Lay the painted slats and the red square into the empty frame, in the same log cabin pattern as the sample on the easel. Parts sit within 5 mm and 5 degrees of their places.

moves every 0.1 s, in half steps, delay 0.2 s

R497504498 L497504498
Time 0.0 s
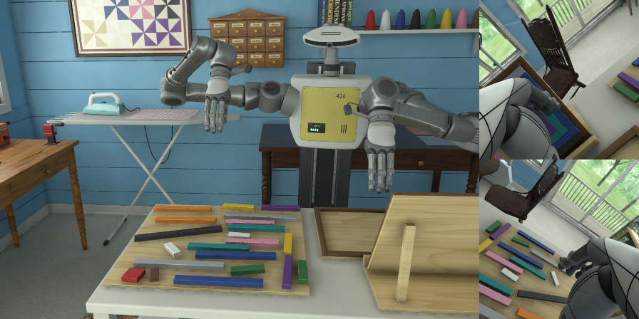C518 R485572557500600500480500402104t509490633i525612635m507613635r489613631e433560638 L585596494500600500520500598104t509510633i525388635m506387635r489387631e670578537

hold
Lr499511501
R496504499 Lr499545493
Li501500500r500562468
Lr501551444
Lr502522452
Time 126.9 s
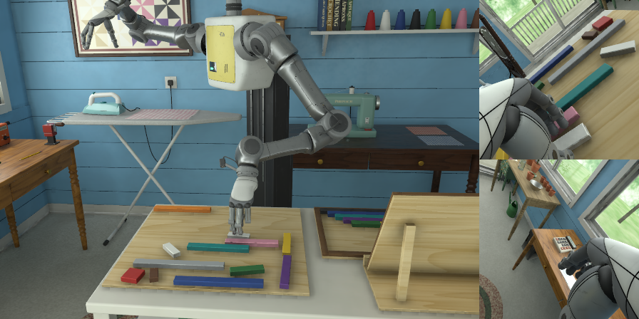C518 R357515680500600500416500446104t509490633i525612635m507613635r489613631e379502773 L497641517500600501519499598028t515472634i525427635m506427635r489456571e579585585

hold
hold
L503502500
hold
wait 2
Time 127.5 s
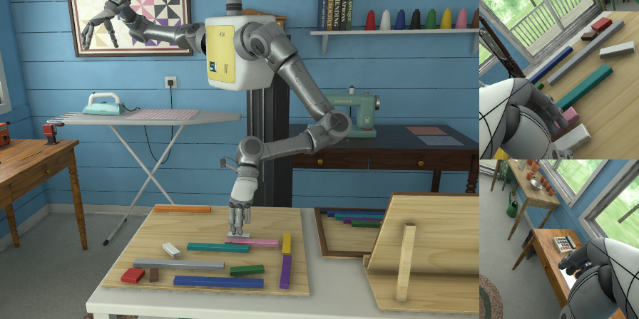C518 R357515680500600500416500446104t509490633i525612635m507613635r489613631e379502773 L497641516500600500520500598028t515472634i525427635m506427635r489456571e580585585

L490506500t500497500i500501500m500501500
L483510500t500495499i500502499m500502499r500500498
L486514499t500498500i500501500m500501500r500501500
L494516501t500501500r500500501
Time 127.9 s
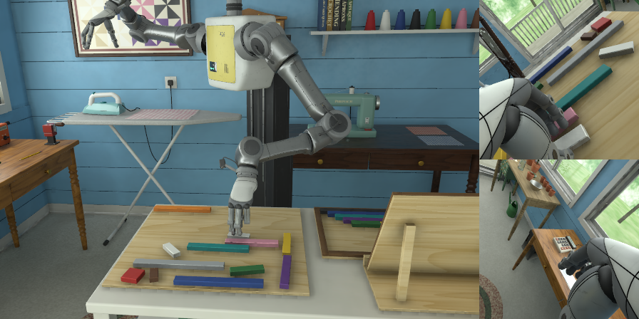C518 R357515680500600500416500446104t509490633i525612635m507613635r489613631e379502773 L495642516500600500520500598025t515469634i525428635m506428635r489456571e578586585

L502516501
L502514501
L502514501t500501500
L502512501
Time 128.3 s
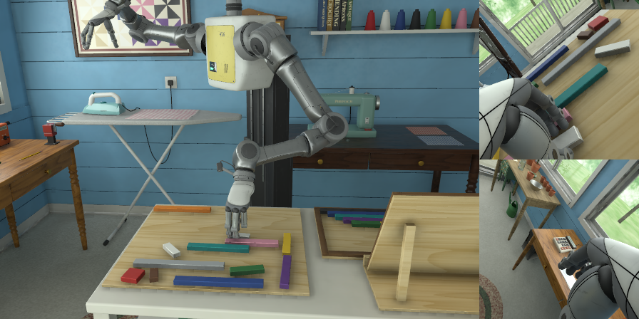C518 R357515680500600500416500446104t509490633i525612635m507613635r489613631e379502773 L495645516500600500520500598025t515470634i525428635m506429635r489456571e577587585

L503512500m501497501
L503510500
Lm501495502
hold
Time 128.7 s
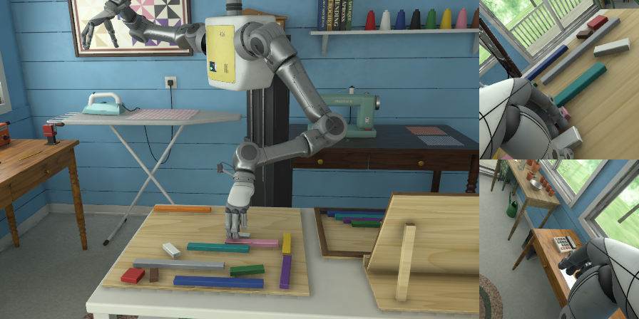C518 R357515680500600500416500446104t509490633i525612635m507613635r489613631e379502773 L494645516500600499520501598024t515470634i525428635m507431634r489456571e576587586

Lm500494503
Lt500499500i500502500m500497502
L503510500t501496500i500505500m500502501
L503512500i500505500m500503501
Lt500499500i500504500m500499501
Lt500496499i500500499r500500499
Lr500500497
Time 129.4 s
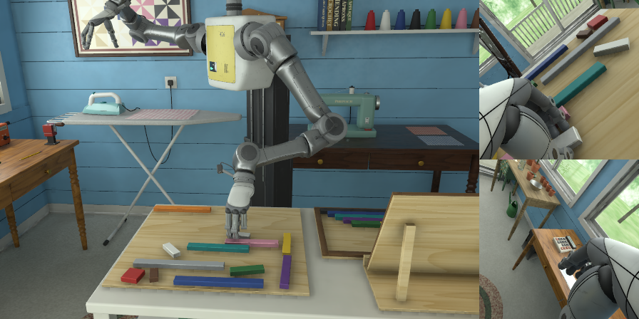C518 R357515680500600500416500446104t509490633i525612635m507613635r489613631e379502773 L494646516500600499520501598019t515469634i526433635m507435634r489456571e576588586

Lt501494499i500501500m500499501r500500497
L503506500t500495499r500500497
L503492500t500495499r500499497
L506476499503502500500
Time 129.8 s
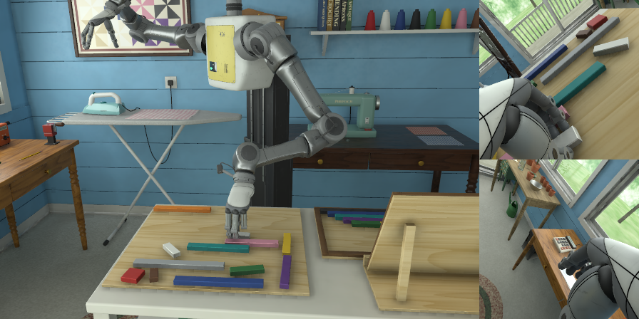C518 R357515680500600500416500446104t509490633i525612635m507613635r489613631e379502773 L494646517500600499520501598019t515468634i526433635m507434634r489456569e576588586

L514462498503506500500t500496499i499503499m500503499
L527458500503514500500
L552470503506524499500e567430477
L574482504508532499500e584408477
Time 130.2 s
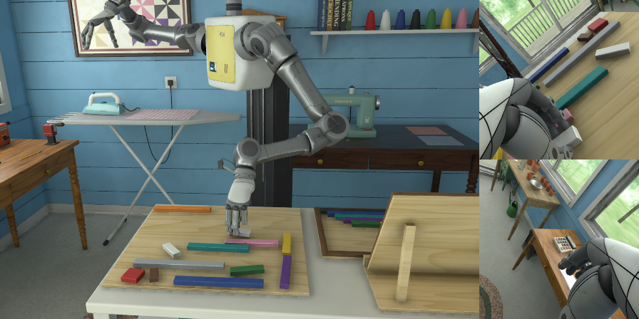C518 R357515680500600500416500446104t509490633i525612635m507613635r489613631e379502773 L496640516500600501523499597019t516468634i525433636m507433635r489455566e581583584

L591492504510536497500e587394482
L598498505510536497500e581386485
L599502503508536496500e569378481
L599502503509536494500e556372474
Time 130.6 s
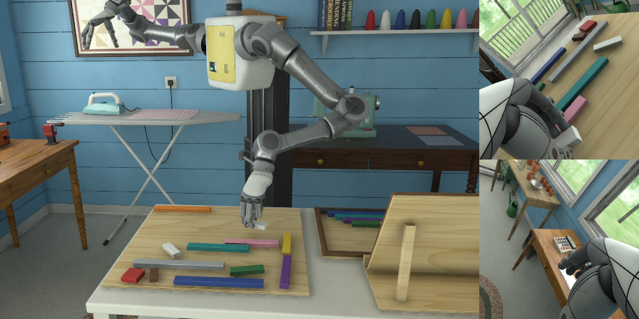C518 R357515680500600500416500446104t509490633i525612635m507613635r489613631e379502773 L512636517503600506545493589019t516468634i525433635m507433635r489455566e598563581

L598502505508538493500e542372469
L600502506508538493500e528368461
L598502508508536493500e509366450
L597502506508536493500
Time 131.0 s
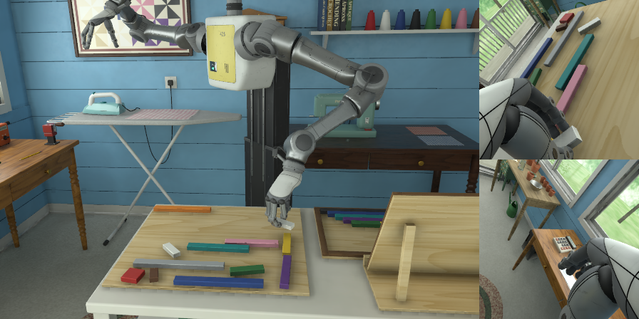C518 R357515680500600500416500446104t509490633i525612635m507613635r489613631e379502773 L533637518510599510567486573019t516468634i525433635m507433635r489455566e607537575

L597502506506536492500
L598502505506536492500
L597502506506536492500
L598502508504538491500
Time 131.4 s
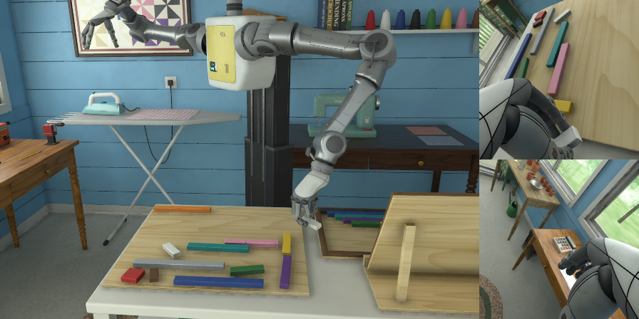C518 R357515680500600500416500446104t509490633i525612635m507613635r489613631e379502773 L553637520518598511583479552019t516468634i525433635m507433635r489455566e604513563

L597504509504538491500
L598506508503536490500
L598510508503536490500
L597514509503536490500
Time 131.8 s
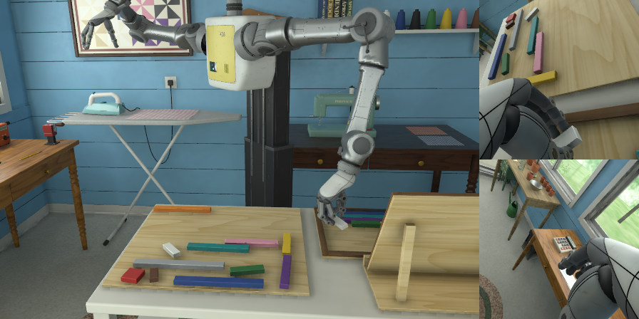C518 R357515680500600500416500446104t509490633i525612635m507613635r489613631e379502773 L574637521526596508592473527019t516468634i525433635m507433635r489455566e594502553

L592516510503536490500
L583516509500534490500
L560514506500528493500t499496500i500502500r500500499
L538510506500518493500t499496500
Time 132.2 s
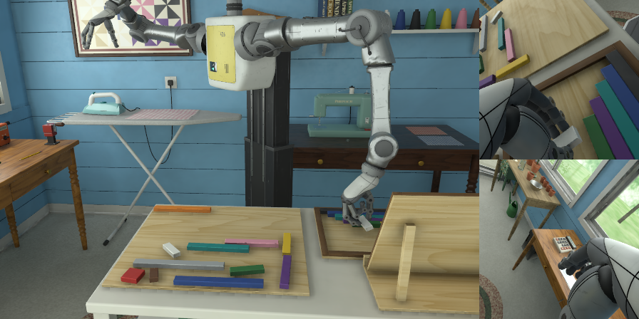C518 R357515680500600500416500446104t509490633i525612635m507613635r489613631e379502773 L594639522534594501594466502019t516468634i525433635m507433635r489455566e593505552

L518504503501510496500t500495499
Lt500495499
Lt500496499i500502499
Lt500496499
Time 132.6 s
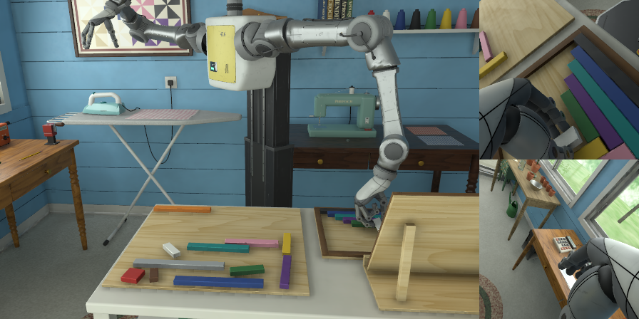C518 R357515680500600500416500446104t509490633i525612635m507613635r489613631e379502773 L602641522537593497592462491019t515468635i525433636m507433635r489455565e594507552

hold
hold
L500512500
L498522499
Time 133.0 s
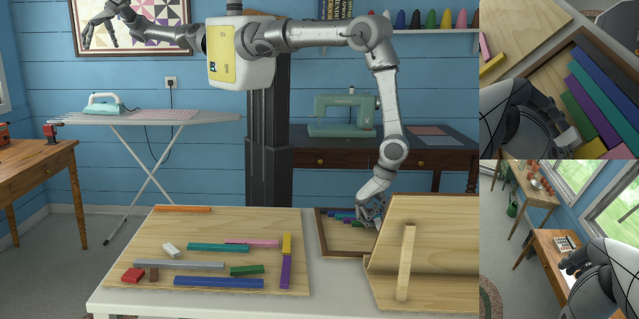C518 R357515680500600500416500446104t509490633i525612635m507613635r489613631e379502773 L601641522538593497592462491019t515468635i526433635m507433635r489455565e594507552

L500524500500502500500
L502518501
L500510503
hold
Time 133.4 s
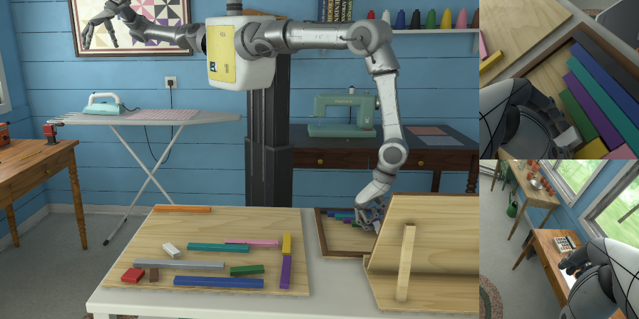C518 R357515680500600500416500446104t509490633i525612635m507613635r489613631e379502773 L601644522537593497592462490019t515468635i526433635m507433635r489455565e594511552

hold
hold
hold
hold
hold
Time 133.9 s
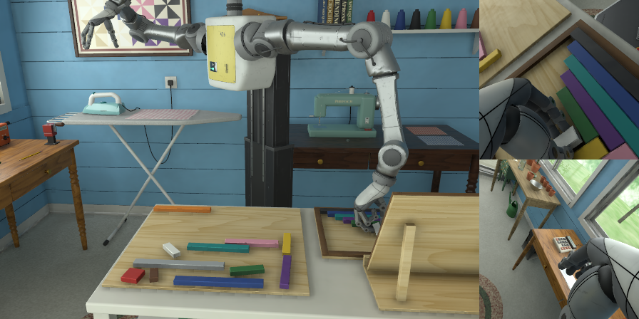C518 R357515680500600500416500446104t509490633i525612635m507613635r489613631e379502773 L601645522538593496592462490019t515468635i526433635m507433635r489455565e594512552

hold
L501500506t500498500i500501500m500501500
L504500508t500501500i500501500m500501500
Li500499500m500499500
L504500505
L503498502t500501500i500498500m500498500
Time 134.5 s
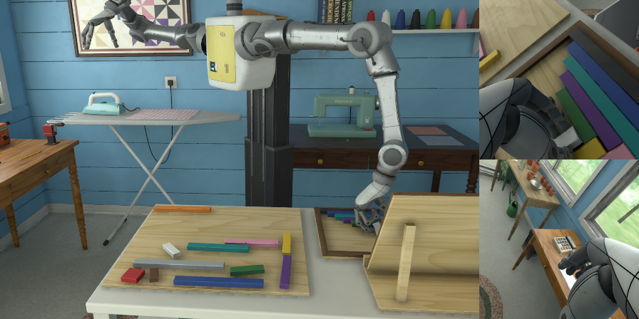C518 R357515680500600500416500446104t509490633i525612635m507613635r489613631e379502773 L602645523538593496592462490021t515470635i526433636m507433635r489455565e595511553

L503496502i500498500m500498500
L509498501t500503500i500495500m500495500r500500502
L516500502i500496500r500501504
L517502500t500501500r500501504
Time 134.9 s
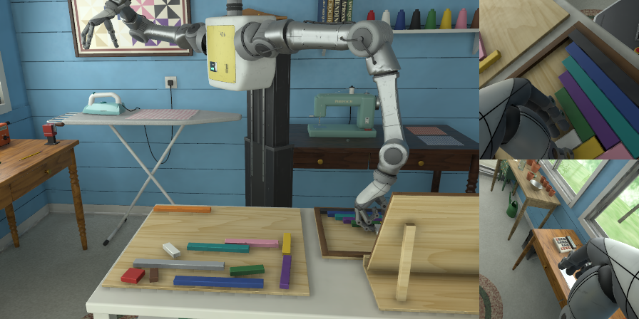C518 R357515680500600500416500446104t509490633i525612635m507613635r489613631e379502773 L602644523537593496592462490025t515471635i526430636m507430635r489455566e595511553

L513502499r500501503
Lr500500502
hold
L496502502
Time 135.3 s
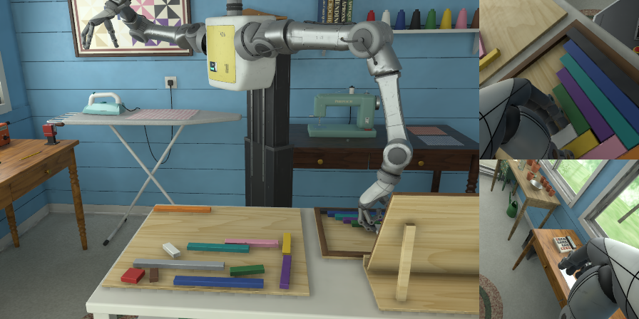C518 R357515680500600500416500446104t509490633i525612635m507613635r489613631e379502773 L604644523537593496592463490030t515472635i526426636m507426635r489457570e595511553

L492500504i499502500m500502500
L493490502
L496480499
L486476495500496503500m500499500
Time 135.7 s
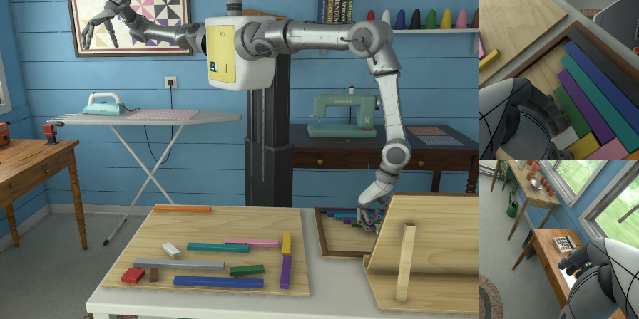C518 R358515680500600500416500446104t509490633i525612635m507613635r489613631e379502773 L603643523538593497592462490028t515472635i525428636m507428635r489456571e595510553

L473476493500490503500i500499500m500499500r500500501
L446482483499484504500
L423488476499480504500
L404496469500476507500
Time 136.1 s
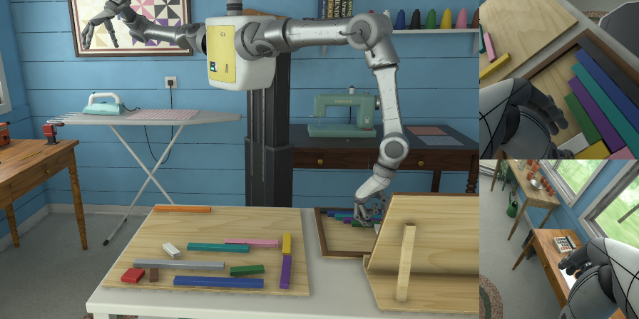C518 R357515680500600500416500446104t509490633i525612635m507613635r489613631e379502773 L597638521536593499593464496029t515472635i525427636m507427635r489456571e592505551

L396498466500476507500
L394500465500476507500
L394500465500476507500
L394502465499476509500
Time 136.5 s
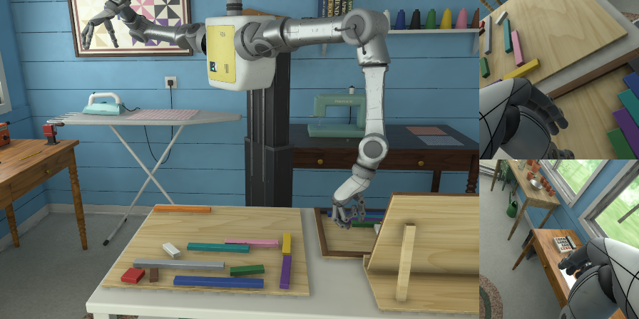C518 R357515680500600500416500446104t509490633i525612635m507613635r489613631e379502773 L576637514532595505594468512029t515472635i525427636m507427635r489456572e588504547

L393502464497476508500
L393502466497476508500
L394500465497476508500
L394500465497476508500
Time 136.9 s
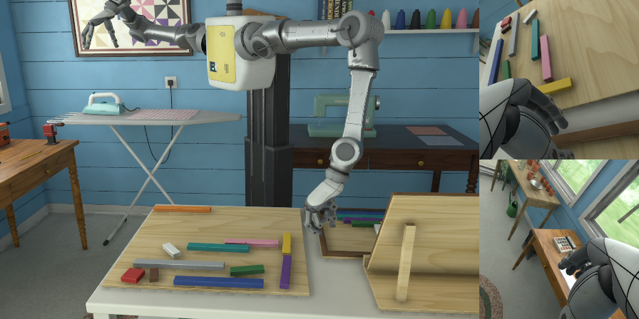C518 R357515680500600500416500446104t509490633i525612635m507613635r489613631e379502773 L553638507526596509592473529029t515472635i525427636m507427636r489456572e584507543

L394500465495474506500
L393500466495476506500
L393500466495476506500
L394498465495476506500
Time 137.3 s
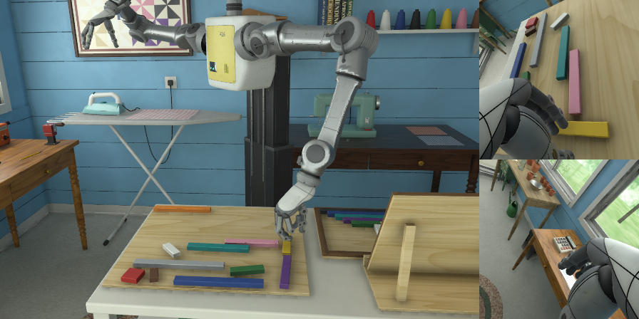C518 R357515680500600500416500446104t509490633i525612635m507613635r489613631e379502773 L531638500520597511586478546029t515472635i525427636m507427636r489456572e579513539

L395500468495476506500
L393500466495476506500
L393500466494476505500
L393500466494476505500
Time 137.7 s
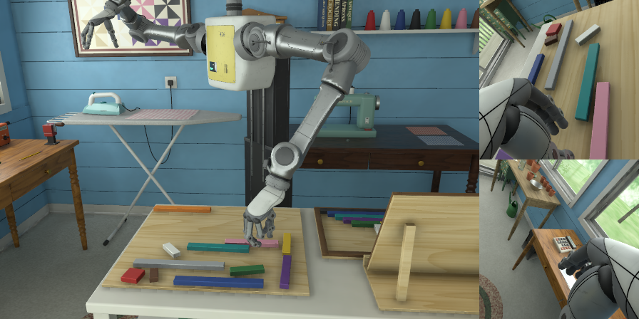C518 R357515680500600500416500446104t509490633i525612635m507613635r489613631e379502773 L508638492513598512577482561029t515472635i525427636m507427636r489456572e573522536

L395500468494476505500
L395500468494476505500
L395500468492476504500
L393500466492476504500
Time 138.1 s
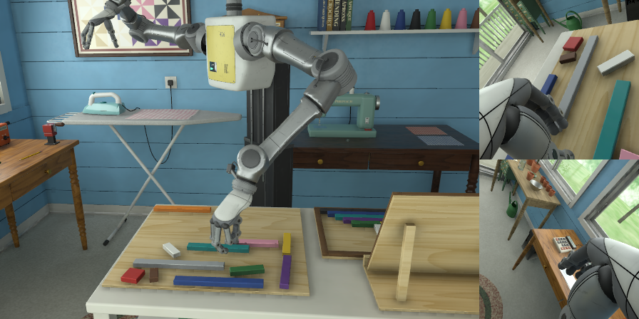C518 R357515680500600500416500446104t509490633i525612635m507613635r489613631e379502773 L485638485508599510566487574029t515472635i525427636m507427636r489456572e563536534

L393500466492476504500e420560491
L395502468492476504500
L395506468492476504500
L395510468492474504500
